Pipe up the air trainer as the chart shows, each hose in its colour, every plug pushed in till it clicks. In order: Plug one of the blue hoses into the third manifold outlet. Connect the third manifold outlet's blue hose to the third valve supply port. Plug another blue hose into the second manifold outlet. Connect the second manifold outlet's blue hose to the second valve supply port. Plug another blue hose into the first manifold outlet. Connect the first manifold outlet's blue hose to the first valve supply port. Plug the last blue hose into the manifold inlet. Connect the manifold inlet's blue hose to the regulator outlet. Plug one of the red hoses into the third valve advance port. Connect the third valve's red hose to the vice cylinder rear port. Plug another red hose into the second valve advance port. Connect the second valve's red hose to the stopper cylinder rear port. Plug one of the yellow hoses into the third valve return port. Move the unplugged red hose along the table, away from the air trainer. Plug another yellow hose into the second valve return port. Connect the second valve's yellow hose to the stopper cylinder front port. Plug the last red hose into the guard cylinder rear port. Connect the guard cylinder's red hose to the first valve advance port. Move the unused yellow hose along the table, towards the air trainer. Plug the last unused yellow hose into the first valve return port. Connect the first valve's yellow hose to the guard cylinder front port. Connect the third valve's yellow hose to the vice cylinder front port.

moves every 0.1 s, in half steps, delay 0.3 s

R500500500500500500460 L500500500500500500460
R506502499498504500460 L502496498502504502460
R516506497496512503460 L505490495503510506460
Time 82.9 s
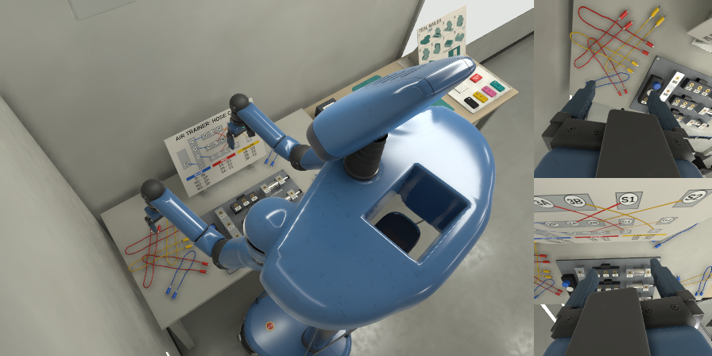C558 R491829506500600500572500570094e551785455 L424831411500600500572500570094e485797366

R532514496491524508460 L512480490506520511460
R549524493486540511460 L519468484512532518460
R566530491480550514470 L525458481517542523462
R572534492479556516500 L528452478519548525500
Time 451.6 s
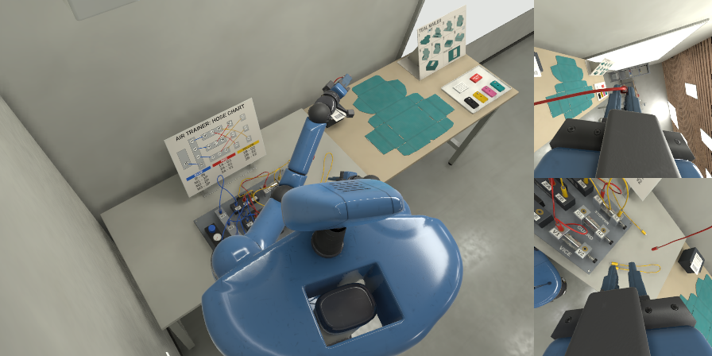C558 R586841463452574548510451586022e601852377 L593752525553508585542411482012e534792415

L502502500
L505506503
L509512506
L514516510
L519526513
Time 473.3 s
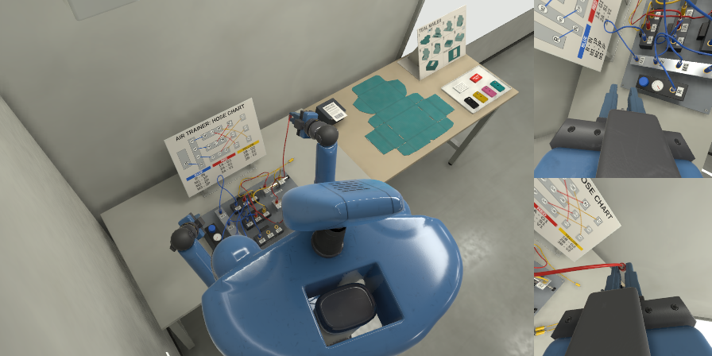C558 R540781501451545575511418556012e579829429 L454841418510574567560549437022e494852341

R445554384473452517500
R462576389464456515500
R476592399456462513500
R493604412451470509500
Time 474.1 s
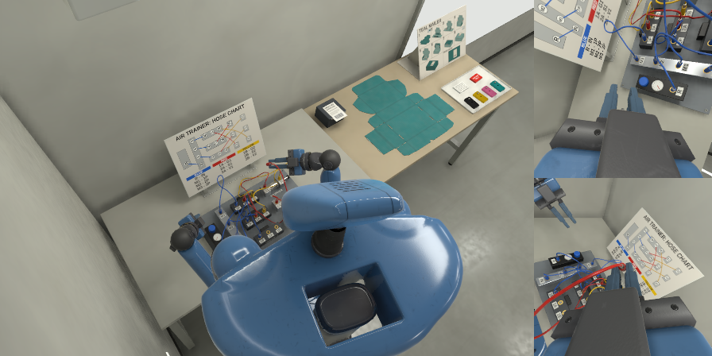C558 R522804456410542515491450586012e588844407 L454841418510574567560549437022e493852341

R515620438460504481500
R511622443468506472500
R508622448477506464500
R505620454489506453500
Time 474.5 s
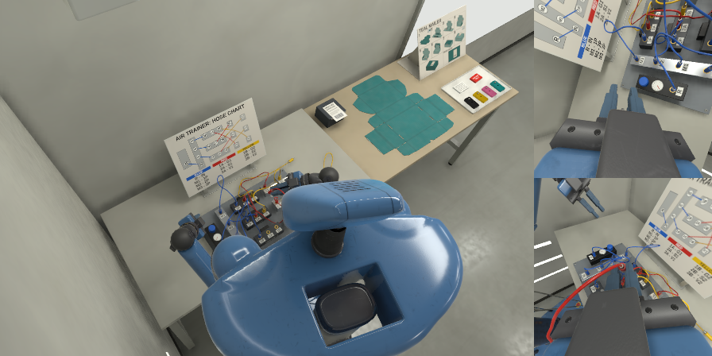C558 R525830441412548496487483598012e595851386 L454841418510574567560549437022e493852341

R503612463500506447500
R499594472503504465500
R494572479503502485500
R493554487
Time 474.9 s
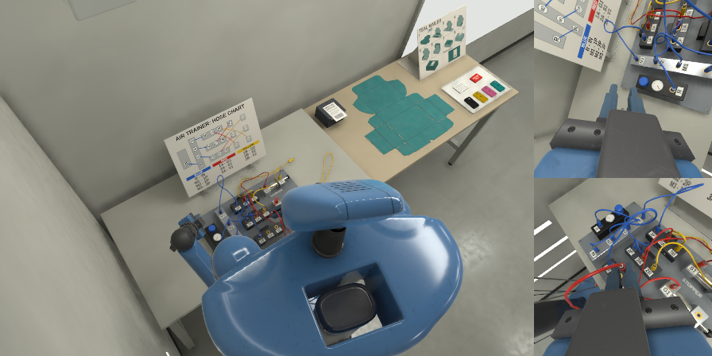C558 R526857430430571492490501599012e600852372 L454841418510574567560549437022e493852341

R496536491
R497522493
R497512496
R498506498
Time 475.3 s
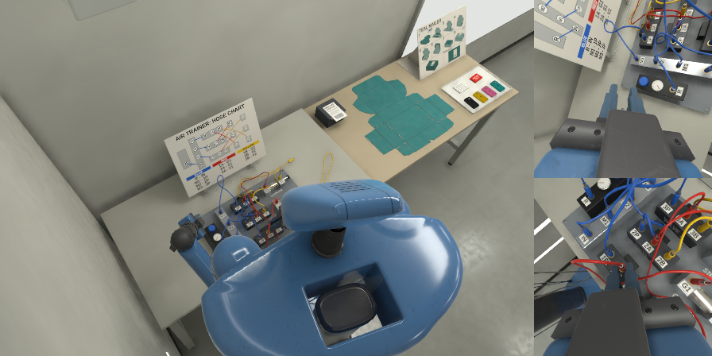C558 R525872426439579494491500600012e603852367 L454841418510574567560549437022e493852341

hold
hold
hold
hold
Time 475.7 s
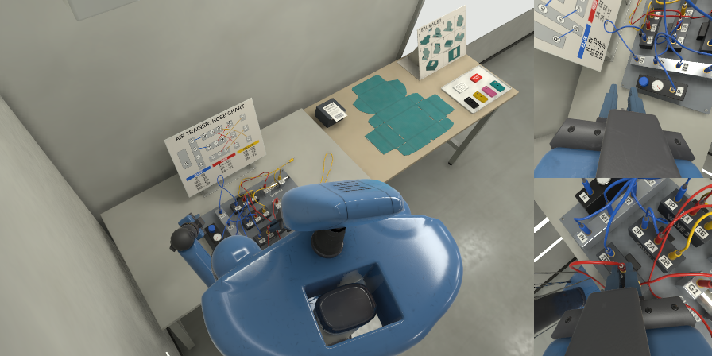C558 R524875425439579495491500600012e604851366 L454841418510574567560549437022e494852341

R500504500
R500512498500500502500
R500514498
R502512498
R502512500
R500512500
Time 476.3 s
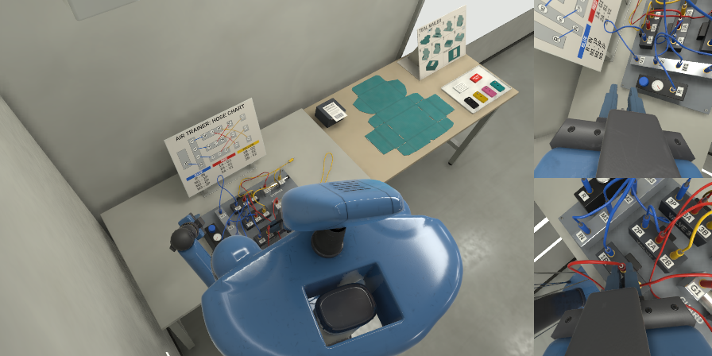C558 R524877425438578495491500600012e605851365 L454841418510574567560549437022e494852341

R500508500
R500506500
R500506500
hold
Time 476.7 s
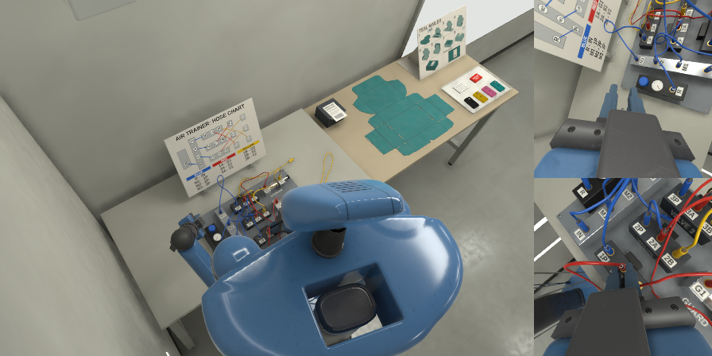C558 R524878425438578495491500600012e605851364 L454841418510574567560549437022e494852341

R500506500
R502514500
R502522500
R502526498
R502526498
R500512500
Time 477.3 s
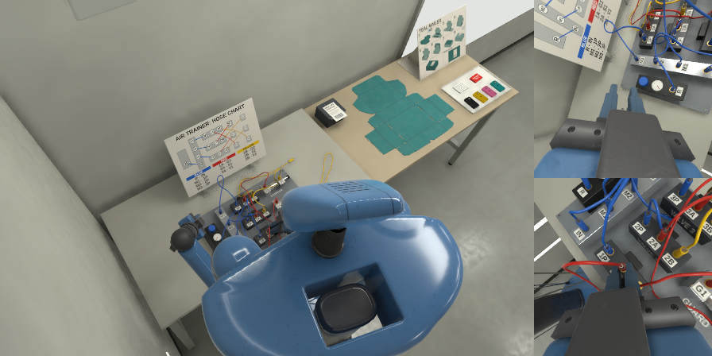C558 R524879425437577495491500600012e605851364 L454841418510574567560549437022e494852341

R500500500
hold
R500498500
hold
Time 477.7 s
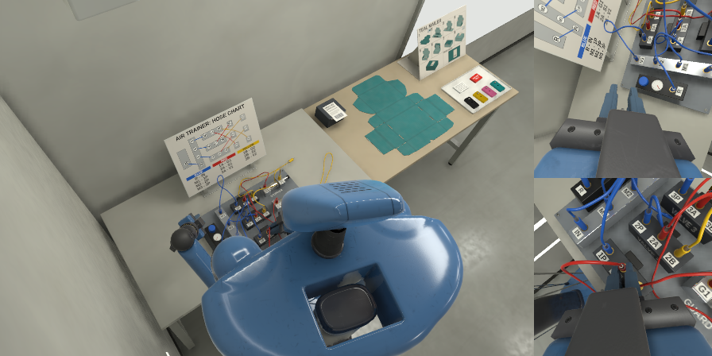C558 R524880425437577495492500600012e606851363 L454841418510574567560549437022e494852341

hold
R500498500500500500510
hold
hold
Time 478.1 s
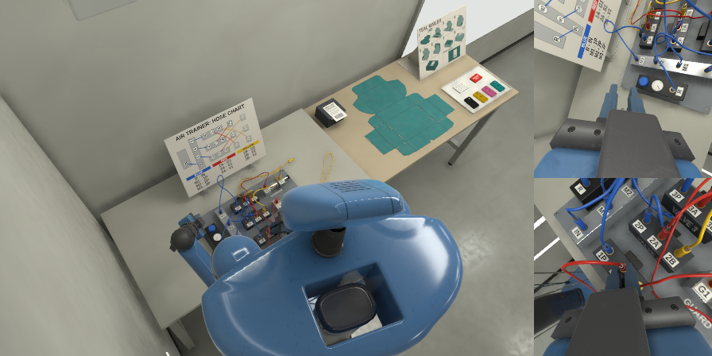C558 R524880425438578495491500600012e605851364 L454841418510574567560549437022e493852341

hold
R502500500
R508492500
R515482501
R527466503501500494500
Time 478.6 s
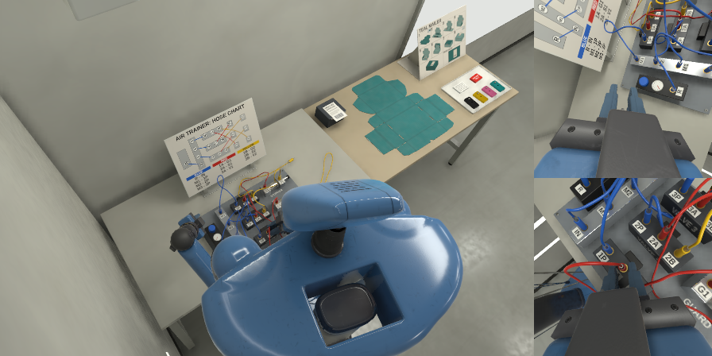C558 R524880425438578495491500600022e605851364 L454841418510574567560549437022e494852341

R539450503501500485500
R542436504500500480500
R540430505499500482500
R525426503493504503500
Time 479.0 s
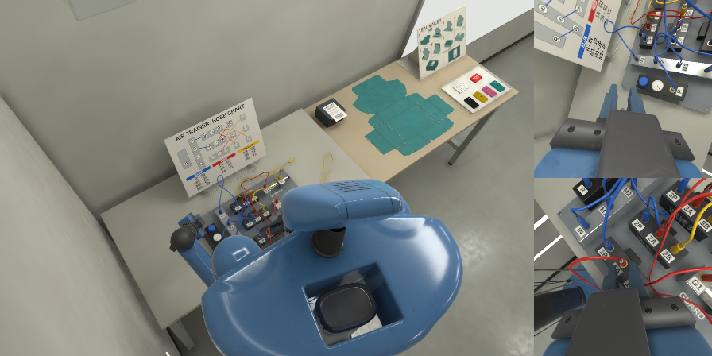C558 R528876425439579495491500600022e605851363 L454841418510574567560549437022e494852341

R511426502487508529500
R502424502485512548500
R501420506484516556500
R511420516485518550500
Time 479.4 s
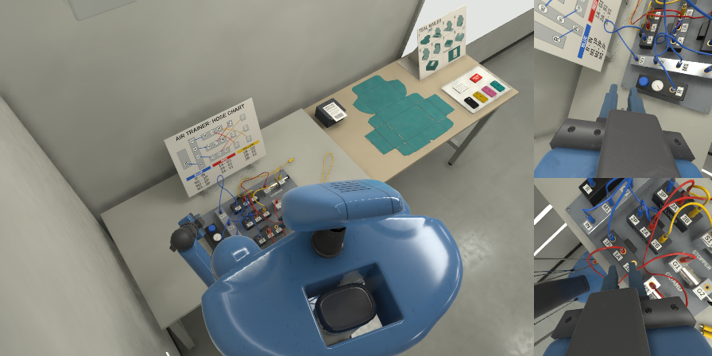C558 R535861426445583494493502600022e602852369 L454841418510574567560549437022e494852341

R526428530489520539500
R546450546492522532500
R564474559496522523500
R571500564507524495500
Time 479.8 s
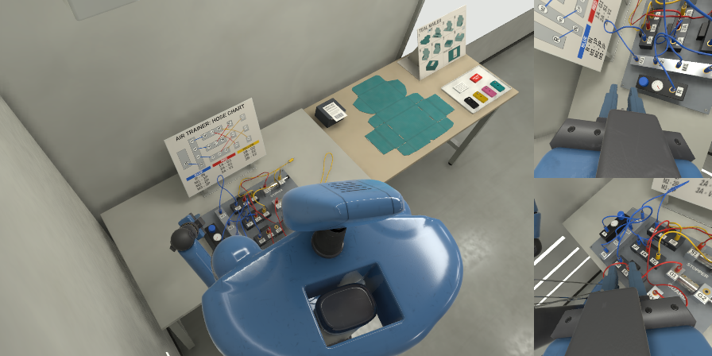C558 R537844427418558494501512599022e601851365 L454841418510574567560549437022e494852341

R571518560514524469500
R563522553515522462500
R555518544512518467500
R541512533506510480500
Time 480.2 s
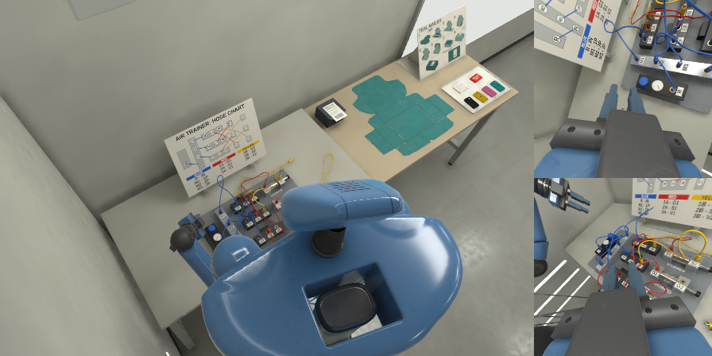C558 R550838439412547508517514598022e599852366 L454841418510574567560549437022e493852341

R529508523
R519506515
R512504508
R505500503
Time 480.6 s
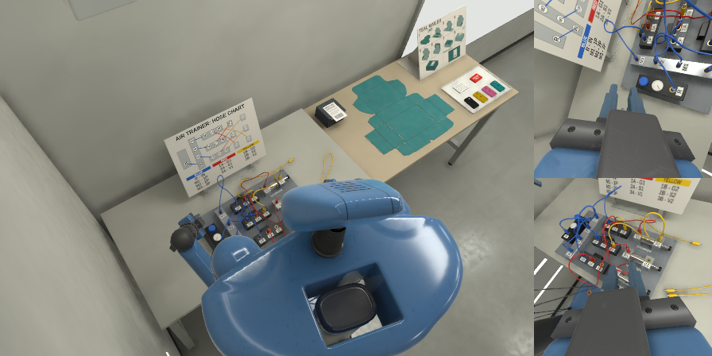C558 R562842448427564523530501595022e599852371 L454841418510574567560549437022e494852341

hold
hold
hold
hold
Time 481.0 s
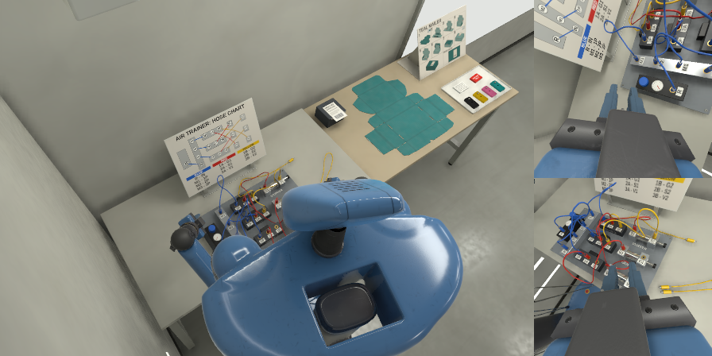C558 R565842451427564523530500595022e600852373 L454841418510574567560549437022e494852341

R500496500 L500496500
R500484500e500484498 L500484500e500484500
R500468500e499466496 L500468500e500466500
R500456500e500458500 L500454500e498458502
R500448500e501458506 L500448498e493458505
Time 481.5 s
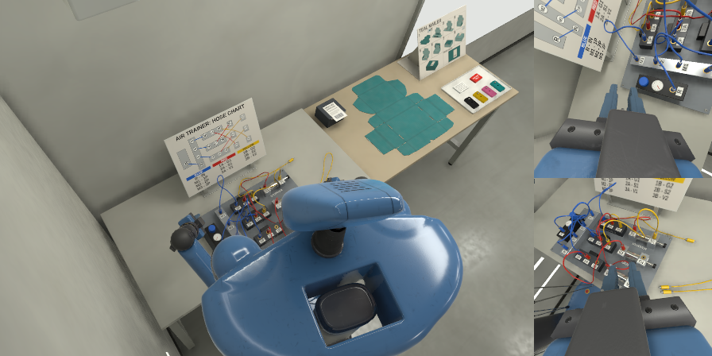C558 R565842451427564523530500595022e600852373 L454841418510574567560549437022e493852341

R500450500e501458506 L500450500e495458505
R500458500e500458500 L500456500e498458500
R500460500e500460498 L500460500e500460500
R500460500e500460498 L500462500e502460500
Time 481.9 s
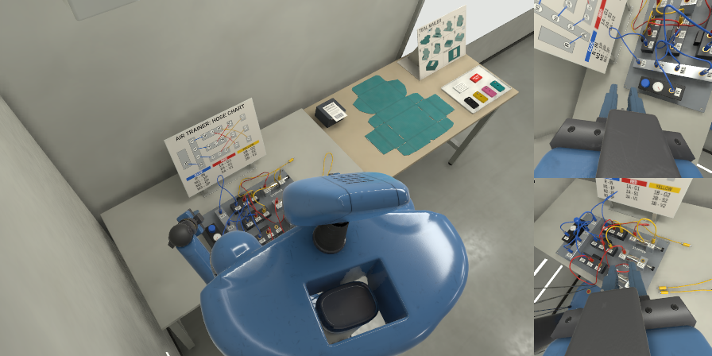C558 R565833451427564523530500595022e600843374 L454832418510574567560549437022e492843342

R500462500e499460496 L500464500e504460497
R500474500e498460490 L500474500e509462492
R500488500 L500488500
hold
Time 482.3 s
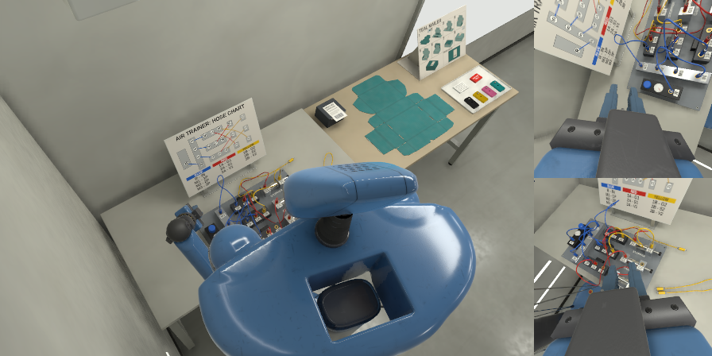C558 R565823451427564523530500595022e600834374 L453822418510574567560549437022e492834342

hold
R500498500
L500498500
B500500501
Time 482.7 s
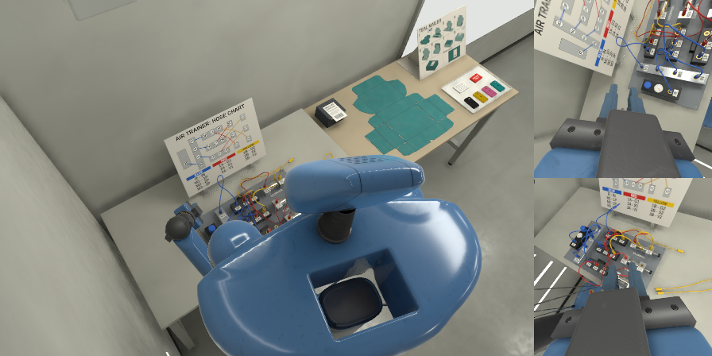C558 R565820451427564523530500595022e600829373 L454819418510574567560549437022e494829341

B501497508
B502493522
B504488538
B506484551
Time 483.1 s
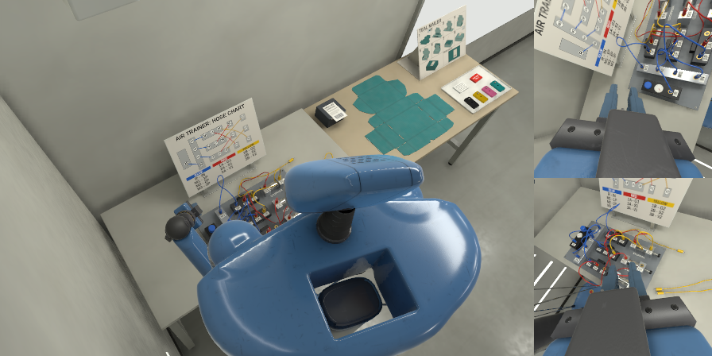C558 R564820451427564523530500595022e599829373 L453819418510574567560549437022e493829341

B507481561
B508480566
B508479568
B508480565
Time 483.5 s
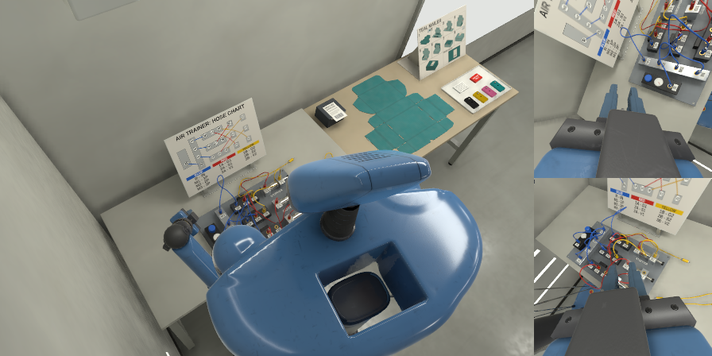C558 R556820454425564515520500598022e599829381 L449819410503573568567549444022e497829338

B507482558
B505486547
B503490534
B502494519
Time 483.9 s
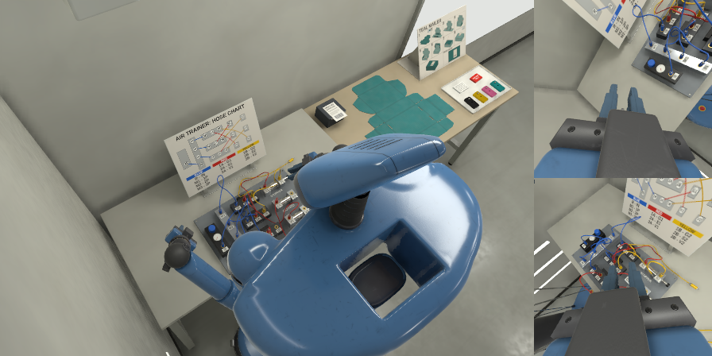C558 R539820459423564499500500600022e596829396 L444819394489574567577549459022e505829333

hold
hold
hold
hold
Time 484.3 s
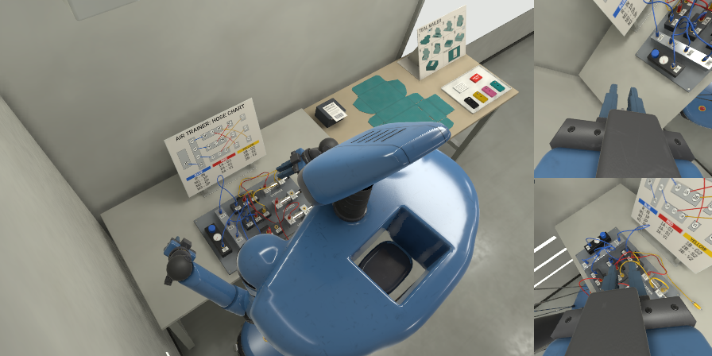C558 R530820460424564491489500599022e594829403 L442819385482574565581549467022e510829331

hold
R508508511497506496503
R518516521493516493500
R534530538488528490500
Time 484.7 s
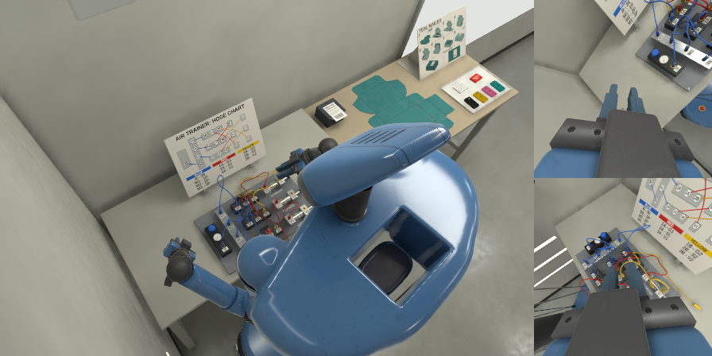C558 R530820459424564491489500599022e594829403 L442819384482574565581549467022e510829330

R549544556485540485500
R560552568480548479500
R567558575477552478500
R570560576477554478500
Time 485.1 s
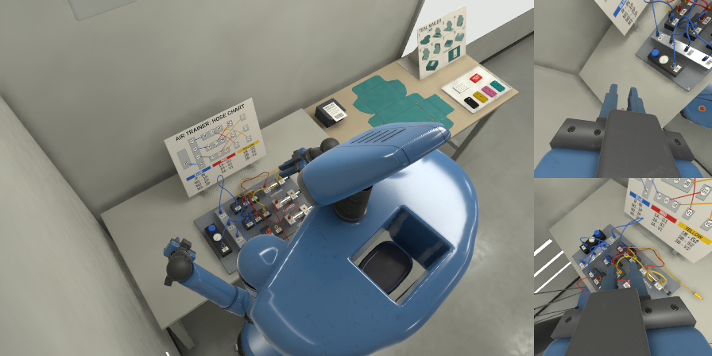C558 R534824464426568497501506600025e594829403 L442819385482574565581549467022e510829331

R570560576477556478500
R572560576479556476500
R571560574479556476500
R571558572477556476500
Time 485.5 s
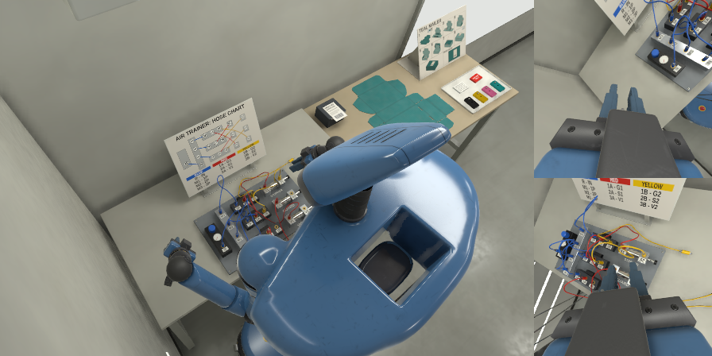C558 R549836480439579510540519590025e594829405 L442819385482574565581549467022e510829331

R573558574477556476500
R573558574477554476500
R573558572477554476500
R570556570479556476500
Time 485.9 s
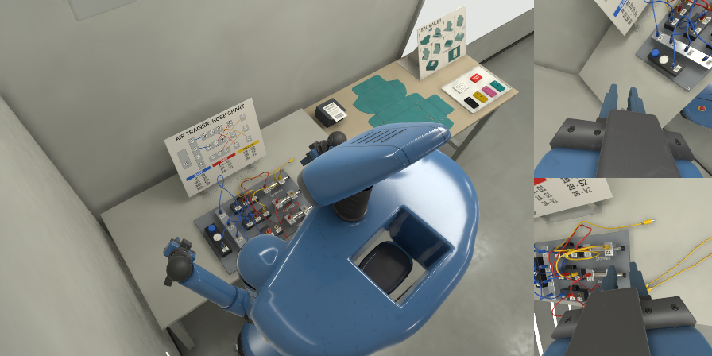C558 R564850496460590517576523561025e593829413 L442819384482574565581549467022e510829331

R570556568479556477500
R565556563480552479500
R558556556482544481500
R542556539487532484500
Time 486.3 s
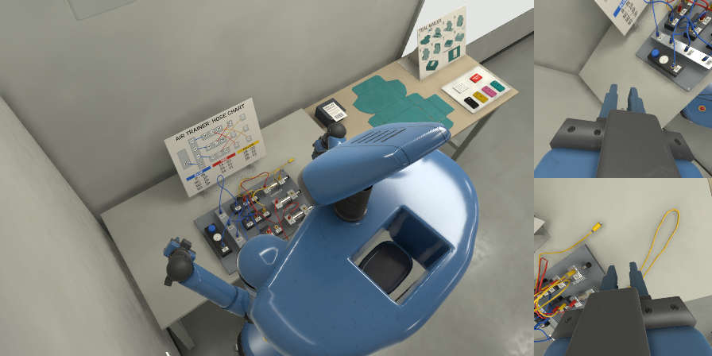C558 R580863512482598512597515521025e593826427 L442819385482574565581549467022e510829331

R525556524494520489500
R510550510499510496500
R503542504
R500528500500500500500
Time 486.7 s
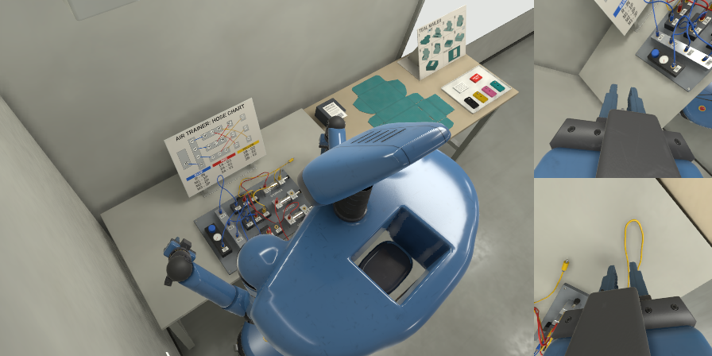C558 R593876523498600501599502487025e594820443 L442819385482574565581549467022e510829331

R500516500
hold
hold
hold
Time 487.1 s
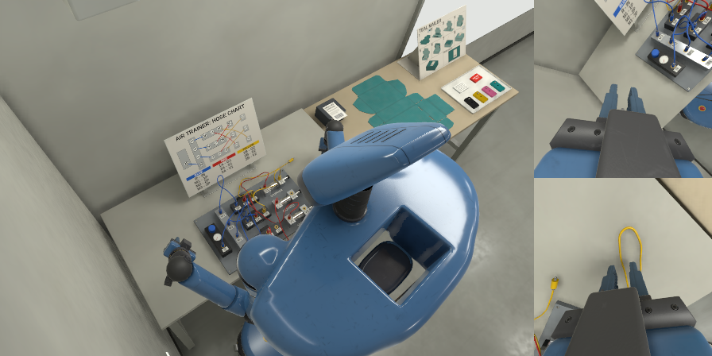C558 R594885524500600499598500483025e594819445 L442819384482574565581549467022e510829331

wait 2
R500502500
R500508500
R500510500
R500510498
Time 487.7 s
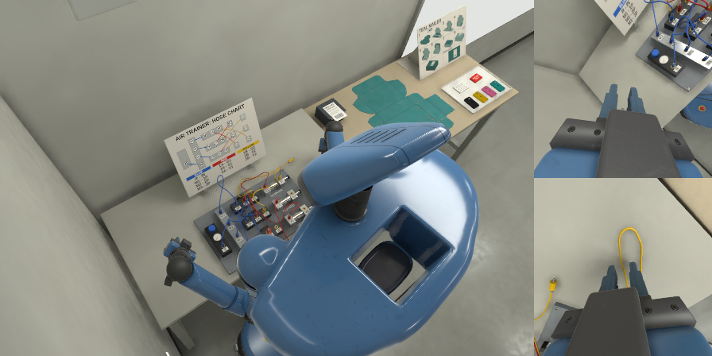C558 R594886524500600500599500483025e594819445 L442819385482574565581549467022e510829331

R500510498
R500510498
R500510500
R500510500
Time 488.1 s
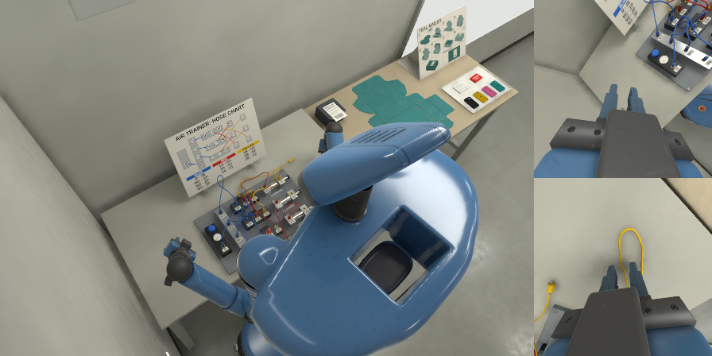C558 R594888524500600500599500483025e594818445 L442819385482574565581549467022e510829331

R500510500
R500512500
R500510500
R500504500
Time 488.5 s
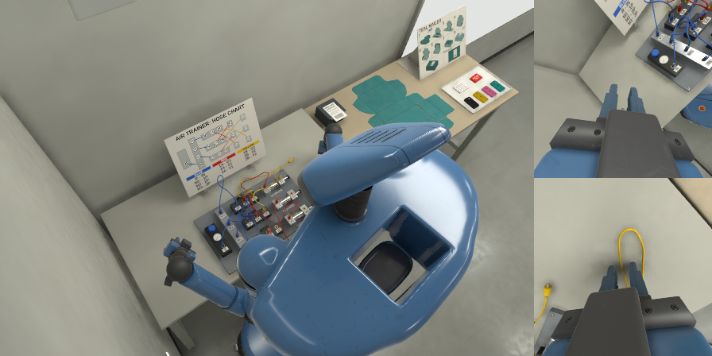C558 R594891524500600499599500483025e594818446 L442819385482574565581549467022e510829331

hold
R500500500500500500475
hold
hold
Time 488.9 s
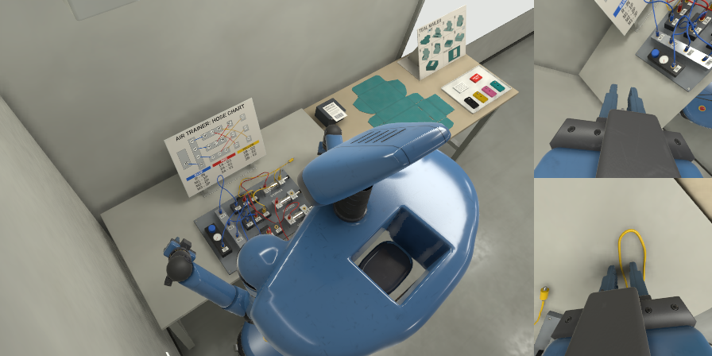C558 R594893524500600500599500483025e594818446 L442819385482574565581549467022e510829331

hold
hold
hold
R500494500
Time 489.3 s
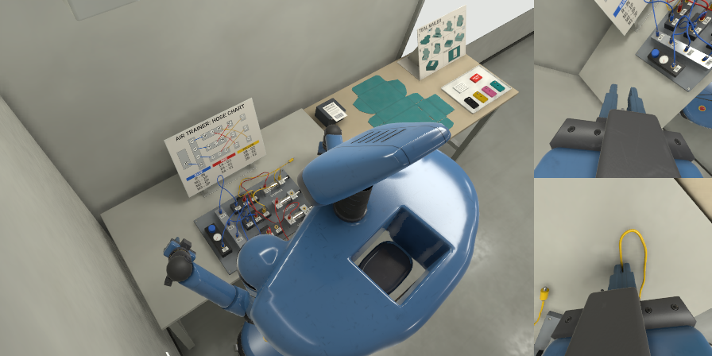C558 R594893524500600499599500483003e594818446 L442819385482574565581549467022e510829331

R500486500
R500474498
R502462498502502500500
R502448500505512505500
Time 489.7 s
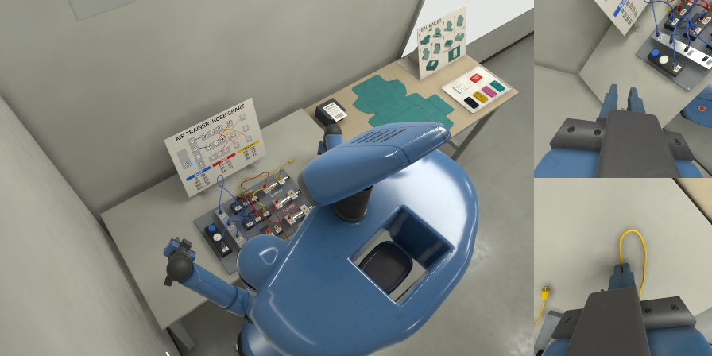C558 R594892525500600500599500483003e594818446 L442819385482574565581549467022e510829331

R500436502508524511500
R501430504513530514500
R503428504515534515500
R504428501515534513500
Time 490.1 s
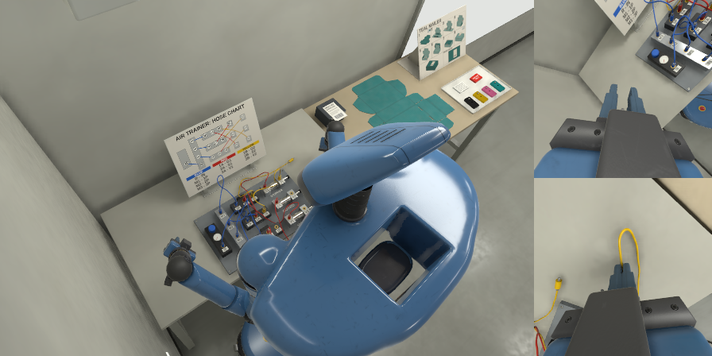C558 R594882524497600503597503476003e594819444 L442819385482574565581549467022e510829331

R503428504516532511500
R505430505518530509500
R507432505518528509500
R507434503516528509500
